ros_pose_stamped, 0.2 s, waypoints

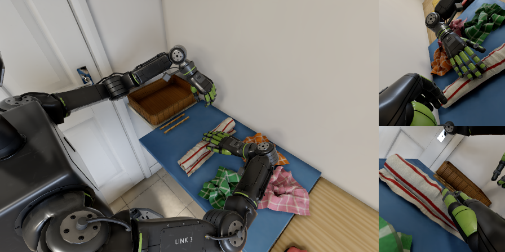R 539 -121 -3, -3 37 -93, -10 92 37, 29, tips 55 104 74, 26 142 98, 4 153 102, -18 144 98, -40 121 87. L 604 53 152, 17 4 -98, -17 98 1, 30, tips 15 -25 124, 21 -69 125, 4 -70 125, -12 -70 122, -28 -71 109. Base. Camera 150 -405 669, 44 54 -72, 75 -66 -4
right_pose: {position: {x: 0.5392, y: -0.1206, z: -0.0032}, orientation: {x: 0.054, y: -0.981, z: -0.187, w: 0.006}}
right_gripper: {position: 0.0285}
right_thumb: {thumb_x: 0.0550, thumb_y: 0.1037, thumb_z: 0.0743}
right_index: {index_x: 0.0262, index_y: 0.1417, index_z: 0.0981}
right_middle: {middle_x: 0.0041, middle_y: 0.1529, middle_z: 0.1023}
right_ring: {ring_x: -0.0177, ring_y: 0.1443, ring_z: 0.0980}
right_little: {little_x: -0.0399, little_y: 0.1211, little_z: 0.0869}
left_pose: {position: {x: 0.6041, y: 0.0529, z: 0.1518}, orientation: {x: -0.086, y: 0.992, z: 0.012, w: 0.086}}
left_gripper: {position: 0.0298}
left_thumb: {thumb_x: 0.0152, thumb_y: -0.0245, thumb_z: 0.1241}
left_index: {index_x: 0.0208, index_y: -0.0692, index_z: 0.1251}
left_middle: {middle_x: 0.0037, middle_y: -0.0695, middle_z: 0.1255}
left_ring: {ring_x: -0.0123, ring_y: -0.0700, ring_z: 0.1220}
left_little: {little_x: -0.0280, little_y: -0.0715, little_z: 0.1093}
base: {forward: 0.0000, left: 0.0000, turn_left: 0.000}

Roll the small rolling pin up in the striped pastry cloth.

right_pose: {position: {x: 0.5243, y: -0.1073, z: -0.0032}, orientation: {x: 0.055, y: -0.981, z: -0.186, w: 0.008}}
right_gripper: {position: 0.0294}
right_thumb: {thumb_x: 0.0551, thumb_y: 0.1038, thumb_z: 0.0742}
right_index: {index_x: 0.0262, index_y: 0.1426, index_z: 0.0971}
right_middle: {middle_x: 0.0041, middle_y: 0.1535, middle_z: 0.1015}
right_ring: {ring_x: -0.0177, ring_y: 0.1453, ring_z: 0.0970}
right_little: {little_x: -0.0397, little_y: 0.1225, little_z: 0.0856}
left_pose: {position: {x: 0.6037, y: 0.0537, z: 0.1520}, orientation: {x: -0.086, y: 0.992, z: 0.012, w: 0.086}}
left_gripper: {position: 0.0305}
left_thumb: {thumb_x: 0.0151, thumb_y: -0.0247, thumb_z: 0.1241}
left_index: {index_x: 0.0213, index_y: -0.0707, index_z: 0.1256}
left_middle: {middle_x: 0.0037, middle_y: -0.0697, middle_z: 0.1251}
left_little: {little_x: -0.0279, little_y: -0.0715, little_z: 0.1093}
